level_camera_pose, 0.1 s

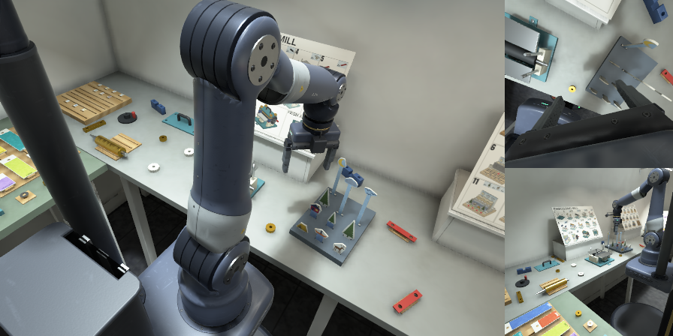R 166 525 606, -1 100 0, 99 1 16, 100. Base. Camera 702, 3 66 75, 100 -5 0
R541631402499600500599501516100 B500500500

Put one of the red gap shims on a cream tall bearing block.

R557630398500600500600500493100
